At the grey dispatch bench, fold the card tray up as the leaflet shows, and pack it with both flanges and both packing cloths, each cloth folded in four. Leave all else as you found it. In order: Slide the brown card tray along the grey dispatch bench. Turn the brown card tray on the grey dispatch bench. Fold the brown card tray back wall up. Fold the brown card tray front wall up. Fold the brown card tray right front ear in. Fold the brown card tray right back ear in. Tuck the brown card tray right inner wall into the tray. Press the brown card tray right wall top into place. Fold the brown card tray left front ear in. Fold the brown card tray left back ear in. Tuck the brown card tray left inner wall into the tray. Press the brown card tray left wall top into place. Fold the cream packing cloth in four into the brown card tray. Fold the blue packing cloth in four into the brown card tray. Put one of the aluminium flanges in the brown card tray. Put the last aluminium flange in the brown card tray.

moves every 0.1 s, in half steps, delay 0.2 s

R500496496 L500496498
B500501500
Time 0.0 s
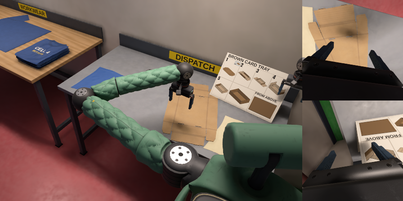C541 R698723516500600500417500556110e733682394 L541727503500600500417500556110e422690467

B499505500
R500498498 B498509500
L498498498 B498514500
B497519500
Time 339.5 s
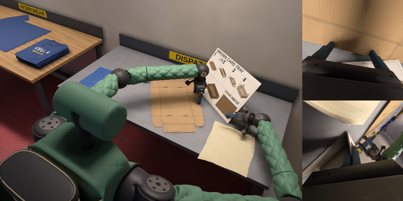C541 R616757516444544570420450467003e629728352 L578764561500600500494500600110e453708536

hold
hold
hold
hold
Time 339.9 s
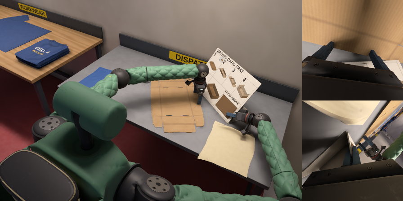C541 R616757516444544570420450467003e629728352 L578764561500600499493501600110e453708536

hold
hold
hold
hold
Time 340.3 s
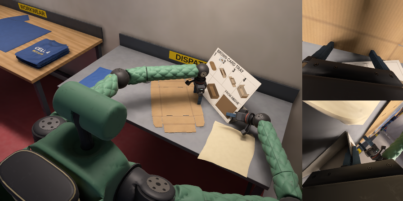C541 R616757516444544570420450467003e629727352 L578764561500600500493500600110e453708536

hold
hold
hold
hold
hold
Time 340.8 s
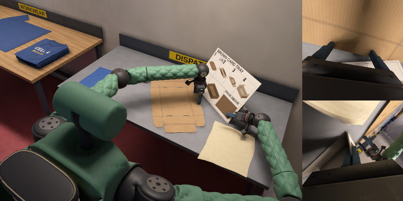C541 R616757516444544570420450467003e629727352 L578764561500600500493500600110e453708536

hold
hold
hold
hold
hold
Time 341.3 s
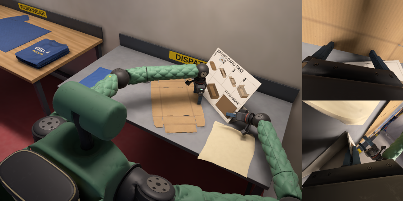C541 R616757516444545570420450467003e629727352 L578764561500600500493500600110e453708536

hold
hold
hold
hold
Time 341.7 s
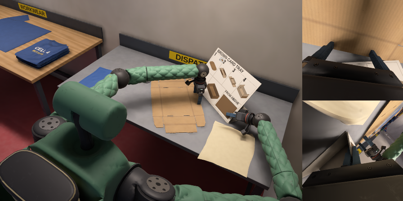C541 R616757516444545570420450467003e629727352 L578764561500600500493500600110e453708536

hold
hold
hold
hold
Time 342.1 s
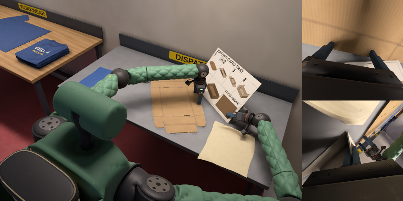C541 R616757516444545570420450467003e629727352 L578764561500600500493500600110e453708536

hold
hold
hold
hold
hold
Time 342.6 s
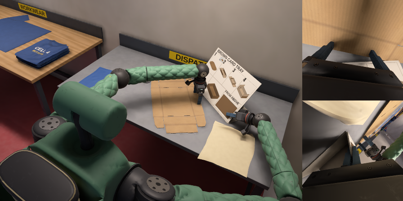C541 R616757516444545570420450467003e629727352 L578764561500600500493500600110e453708536

hold
hold
hold
hold
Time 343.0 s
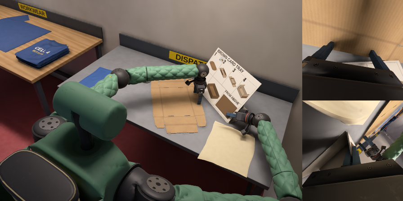C541 R616757516444545570420450467003e629727352 L578764561500600500493500600110e453708536

hold
hold
hold
hold
hold
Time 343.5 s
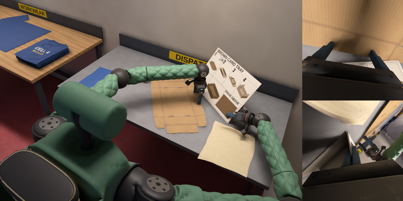C541 R616757516444545570420450467003e629727352 L578764561500600500493500600110e453708536

hold
hold
hold
hold
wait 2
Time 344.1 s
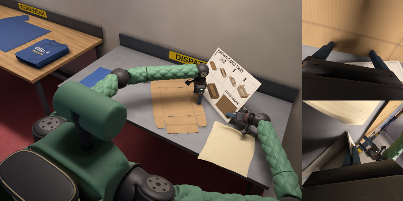C541 R616757516444545570420450467003e629727352 L578764561500600500493500600110e453708536

hold
hold
hold
hold
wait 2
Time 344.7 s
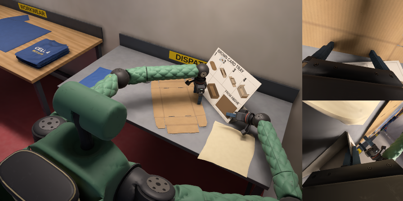C541 R616757516444545570420450467003e629727352 L578764561500600500493500600110e453707536

hold
hold
hold
hold
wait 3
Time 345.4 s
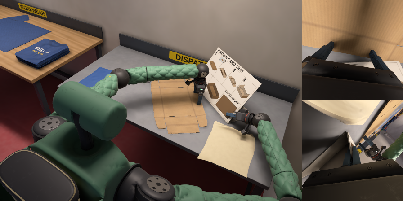C541 R616757516444545570420450467003e629727352 L578764561500600500493500600110e453707536

hold
hold
hold
hold
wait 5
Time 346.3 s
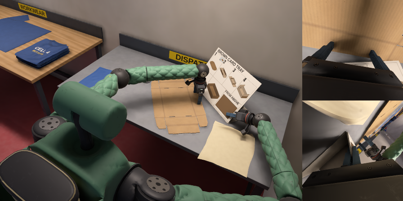C541 R616757516444545570420450467003e629727352 L578764561500600500493500600110e453707536

hold
hold
hold
hold
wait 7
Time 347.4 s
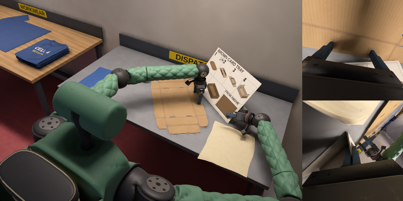C541 R616757516444545570420450467003e629727352 L578764561500600500493500600110e453707536

hold
hold
hold
hold
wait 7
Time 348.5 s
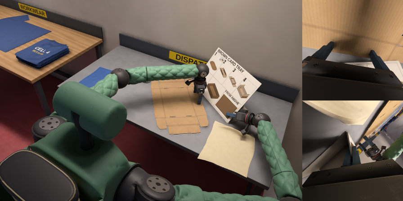C541 R616757516444545570420450467003e629727352 L578764561500600500493500600110e453707536

hold
hold
hold
hold
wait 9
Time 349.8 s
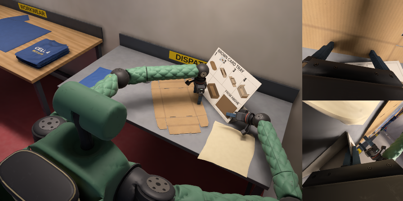C541 R616757516444545570420450467003e629727352 L578764561500600500493500600110e453707536

hold
hold
hold
hold
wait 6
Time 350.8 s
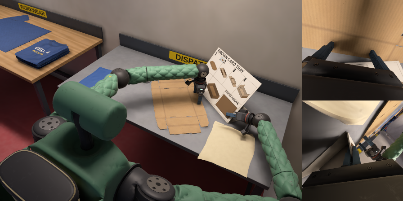C541 R616757516444545570420450467003e629727352 L578764561500600500493500600110e453707536

hold
hold
hold
hold
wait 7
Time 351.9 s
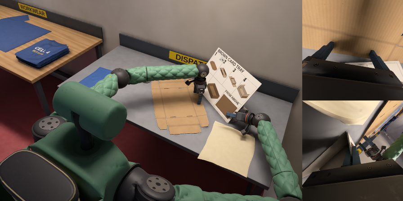C541 R616757516444545570420450467003e629727352 L578764561500600500493500600110e453707536

hold
hold
hold
hold
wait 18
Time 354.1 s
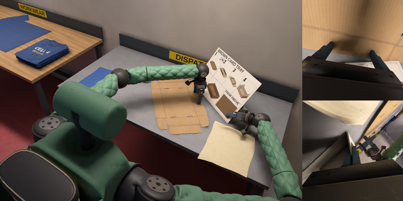C541 R616757516444545570420450467003e629727352 L578764561500600500493500600110e453707536

hold
hold
hold
hold
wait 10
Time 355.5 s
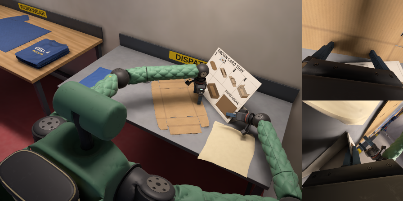C541 R616757516444545570420450467003e629727352 L578764561500600500493500600110e453707536

hold
hold
hold
hold
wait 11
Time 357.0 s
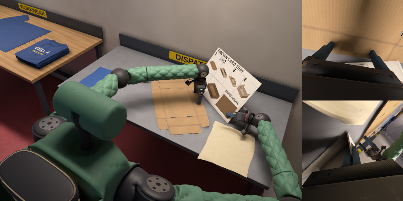C541 R616757516444545570420450467003e629727352 L578764561500600500494500600110e453707536

hold
hold
hold
hold
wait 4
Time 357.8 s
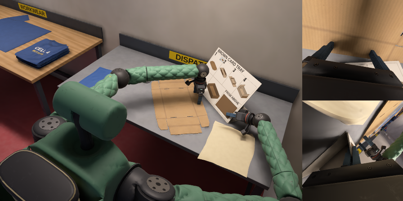C541 R616757516444545570420450467003e629727352 L578764561500600500493500600110e453707536

hold
hold
hold
hold
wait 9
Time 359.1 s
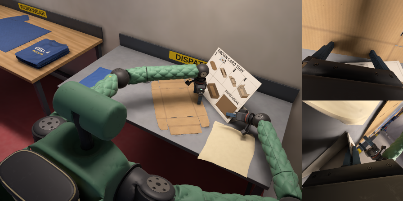C541 R616757516444545570420450467003e629727352 L578764561500600500494500600110e453707536

hold
hold
hold
hold
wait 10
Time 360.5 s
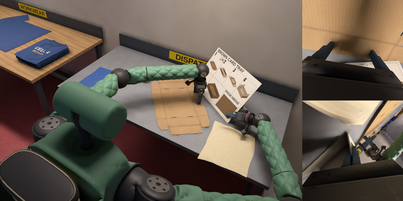C541 R616757516444545570420450467003e629727352 L578764561500600500494500600110e453707536

hold
hold
hold
hold
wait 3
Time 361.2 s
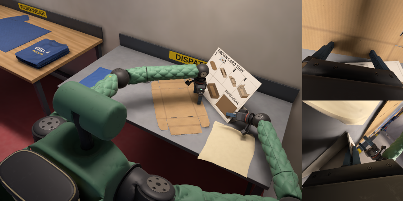C541 R616757516444545570420450467003e629727352 L578764561500600500493500600110e453707536

hold
hold
hold
hold
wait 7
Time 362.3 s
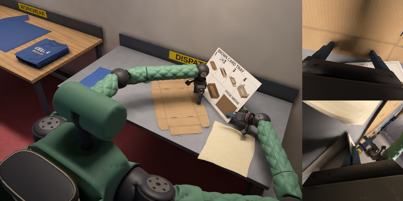C541 R616757516444545570420450467003e629727352 L578764561500600501493499600110e453707536

hold
hold
hold
hold
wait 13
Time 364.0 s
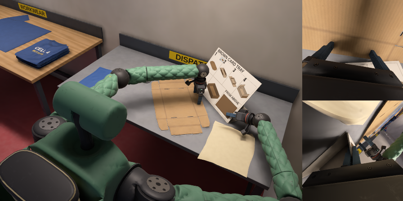C541 R616757516444545570420450467003e629727352 L578764561500600501493499600110e453707536

hold
hold
hold
hold
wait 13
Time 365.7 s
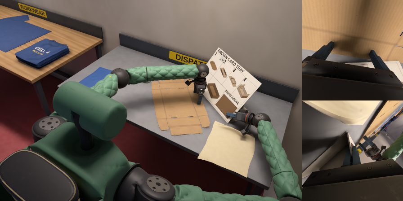C541 R616757516444545570420450467003e629727352 L578764561500600501493500600110e453707536

hold
hold
hold
hold
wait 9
